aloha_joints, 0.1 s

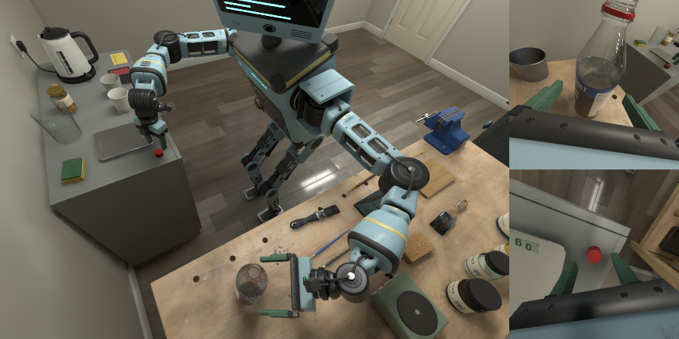R joints 118 17 -96 78 -89 82 -152, 575 -60 33, 4 3 -100, -55 84 0, 62. L joints 107 97 -93 79 -19 51 -85, 484 606 115, 76 -50 -42, -55 -83 0, 110. Torso joints 410. Camera 601 672 755, -35 -49 -80, -86 50 7
[1.861, 1.699, -1.616, 1.382, -0.334, 0.886, -1.483, 1.00, 2.051, 0.290, -1.671, 1.353, -1.555, 1.438, -2.657, 0.56, 0.410]

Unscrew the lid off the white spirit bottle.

[1.867, 1.777, -1.535, 1.368, -0.386, 1.004, -1.425, 1.00, 2.121, 0.383, -1.643, 1.552, -1.614, 1.405, -2.544, 0.56, 0.410]
